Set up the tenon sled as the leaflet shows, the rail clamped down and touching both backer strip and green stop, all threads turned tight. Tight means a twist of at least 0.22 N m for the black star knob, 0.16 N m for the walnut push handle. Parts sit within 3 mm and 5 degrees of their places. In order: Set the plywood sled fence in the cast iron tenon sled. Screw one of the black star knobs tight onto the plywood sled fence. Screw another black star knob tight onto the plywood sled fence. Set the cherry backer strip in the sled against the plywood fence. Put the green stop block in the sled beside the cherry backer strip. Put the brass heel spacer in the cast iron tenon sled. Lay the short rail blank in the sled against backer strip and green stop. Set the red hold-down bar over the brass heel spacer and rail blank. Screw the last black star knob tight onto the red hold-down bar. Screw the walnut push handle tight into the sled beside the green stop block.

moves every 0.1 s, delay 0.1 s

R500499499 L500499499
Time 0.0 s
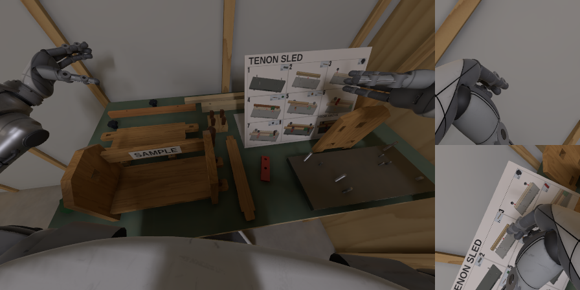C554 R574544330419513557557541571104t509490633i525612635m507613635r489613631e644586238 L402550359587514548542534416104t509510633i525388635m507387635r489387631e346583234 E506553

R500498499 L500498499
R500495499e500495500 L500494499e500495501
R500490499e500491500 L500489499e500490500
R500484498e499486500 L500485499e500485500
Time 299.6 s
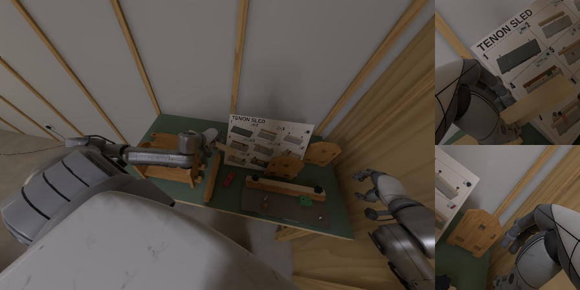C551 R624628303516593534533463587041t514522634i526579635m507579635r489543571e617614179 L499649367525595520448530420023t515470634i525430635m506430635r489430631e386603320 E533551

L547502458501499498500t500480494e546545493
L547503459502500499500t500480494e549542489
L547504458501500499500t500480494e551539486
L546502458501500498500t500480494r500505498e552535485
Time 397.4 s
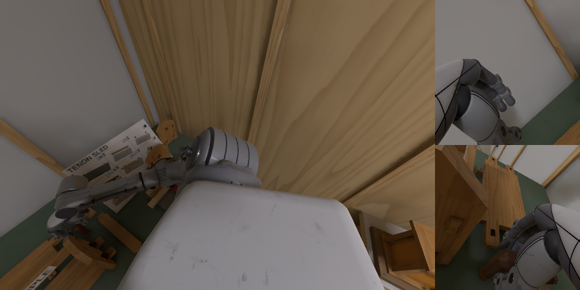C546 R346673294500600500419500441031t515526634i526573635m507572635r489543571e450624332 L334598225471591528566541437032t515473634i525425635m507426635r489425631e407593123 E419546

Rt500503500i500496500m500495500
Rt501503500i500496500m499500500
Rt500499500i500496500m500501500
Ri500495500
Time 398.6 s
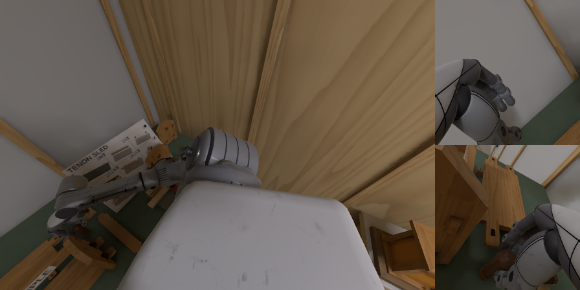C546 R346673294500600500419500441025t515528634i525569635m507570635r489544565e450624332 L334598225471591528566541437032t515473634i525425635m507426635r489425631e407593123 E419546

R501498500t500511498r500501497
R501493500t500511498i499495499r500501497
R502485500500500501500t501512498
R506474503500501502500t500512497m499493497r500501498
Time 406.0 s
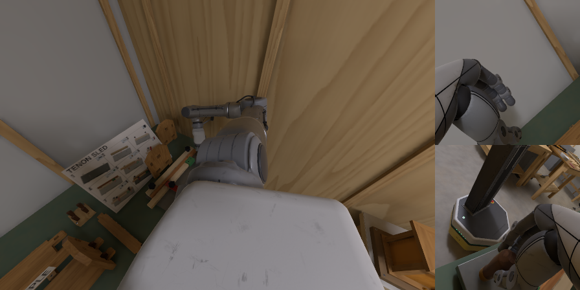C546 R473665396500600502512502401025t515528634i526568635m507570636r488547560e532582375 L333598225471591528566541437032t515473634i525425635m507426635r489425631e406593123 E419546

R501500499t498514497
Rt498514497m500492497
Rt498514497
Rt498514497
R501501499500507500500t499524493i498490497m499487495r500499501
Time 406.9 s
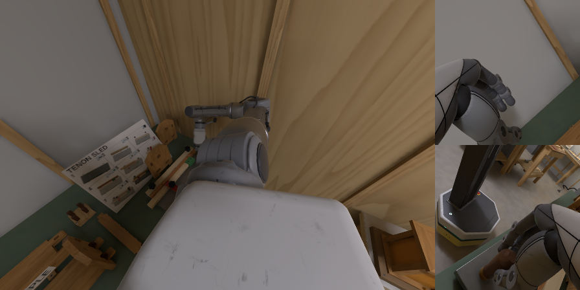C546 R473666396500600502477502403023t515530634i526568635m507570635r488546561e541582372 L333598225471591528566541437032t515473634i525425635m507426635r489425631e406593123 E419546

R502500499500556500500t501537485i497482494m499479491
R502500499501557500500t501534486i497484494m499480491
R503500499501557500500t500531488i497485495m499482492
R503501499501555501500t499528490i497487495m499484493e537495474
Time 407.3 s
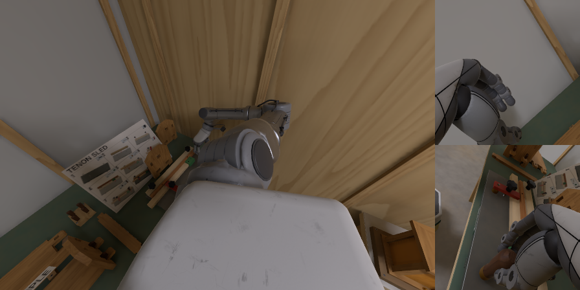C546 R473666396503600501413503450023t515530634i526568635m506570635r488547560e558580363 L333598225471591528566541437032t515473634i525425635m507426635r489425631e406593123 E419546

R502500499501553501500t499526491e534525460
R502500498501552501500t499524492i498487496m500484494e526559444
R502500499501554501500t499525492e510579434
R502500498501556501500t499526491i497486496m500483493
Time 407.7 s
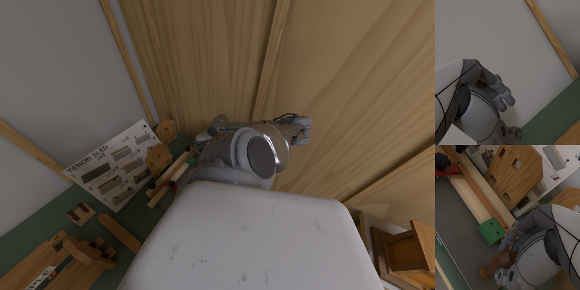C546 R473666396503600499403503526023t515530634i527569635m507570636r488547560e568599342 L333598225471591528566541437032t515473634i525425635m507426635r489425631e406593123 E419546

R502500498501557500500t499526491
R502500499501557499500t499526491
R502500499501557499500t499526491i497485495
R502499498501557499500t499526491
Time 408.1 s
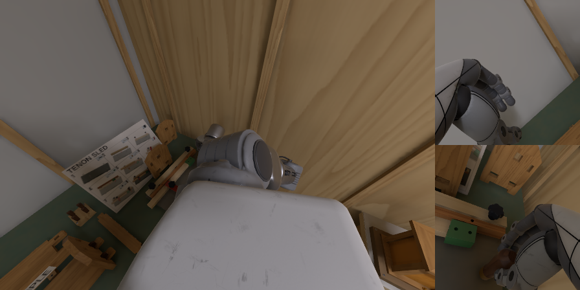C546 R473666397501600498444502583023t515530634i526569636m508570636r488547560e558623325 L333598225471591528566541437032t515473634i525425635m507426635r489425631e406593124 E419546

R502499498500557499500t499526491i497486495
R502499498500552499500t499525491
R502499498500543498500t499526491m498483493
R502499498500533498500t499526491e455512503
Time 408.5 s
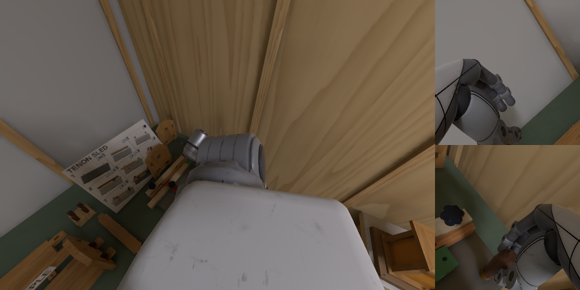C546 R473666397498600499528502596023t515530634i526568636m508570636r488547560e525643314 L333598225471591528566541437032t515473634i525425635m507426635r489425631e407593123 E419546

R502499498499525499500t499526491
R502499497499517499500t499527491m499483493
Rt499527491
R502499497500503499500t499527491i498485495
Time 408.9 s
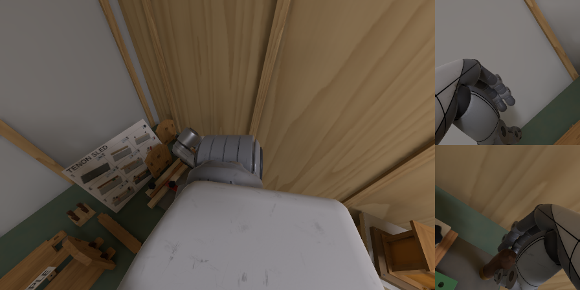C546 R473666397499600499556502583023t515530634i526569636m506570636r488547560e516645315 L333597225470591528566541437032t515473634i525425635m507426635r489425631e407593123 E419546

Rt499527491
Rt499527490
Rt499517495i498491497m500489496
Rt500503500i499499500m500498500
Rt500499500i499501500m500501500
hold
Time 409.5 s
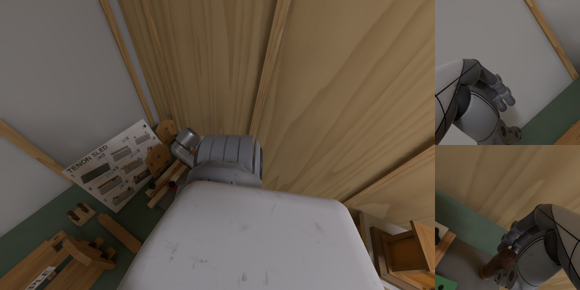C546 R473666397499600499558501581025t515529634i527569636m507571636r488547560e515645315 L333597225471591528566541437032t515473634i525425635m507426635r489425631e406593123 E419546

Rt500499499i500500499m500500499
Rt500499500i500500499m500500499
Rt499496500i500503500m500504500
Rt499494501i499509500m500508500r500498504
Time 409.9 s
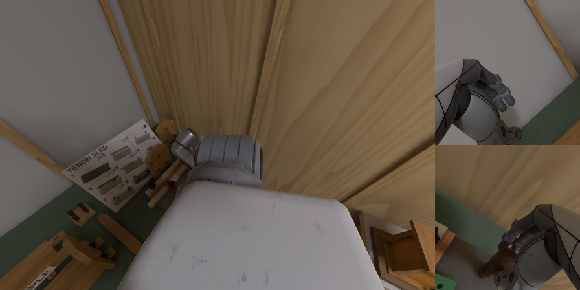C546 R473666397500600499558501581030t515527634i527572635m507573635r488547560e515645315 L333597225471591528566541437032t515473634i525425635m507426635r489425631e406593123 E419546

Rt499493500i499511500m500509500r500499505
Rt499496500i499507499m500505499r500499506
Ri499502500m500502500r501499506
Rr501499505
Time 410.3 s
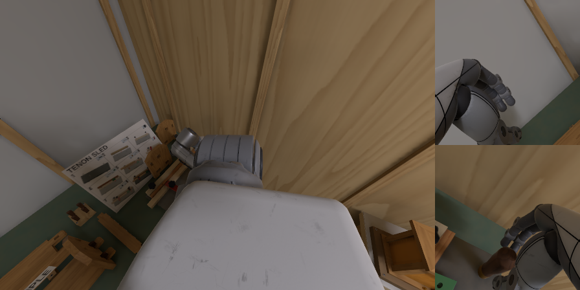C546 R473666397500600499558501581044t514521634i526582635m507581635r489545567e515645315 L333598225471591528566541437032t515473634i525425635m507426635r489425631e406593123 E419546

R501499500500495500500i500499500r501498504
R501499500500483501500i500499500
R502498500500470501500e541491500
R503498499501457501500
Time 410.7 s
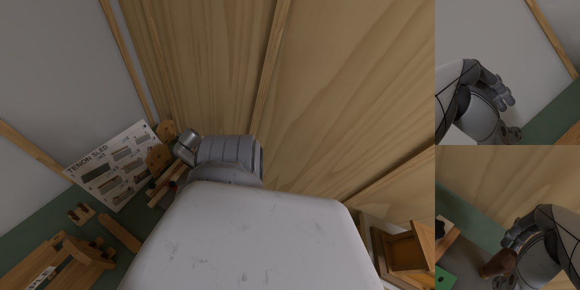C546 R473666397500600498537502593044t514520634i526581635m507581636r490543571e524643315 L333598225471591528566541437032t515473634i525425635m507426635r489425631e407593123 E419546

R502498499501448501500
R502498499501445501500e571464514
R502498499500444501500
R502498500500443502500
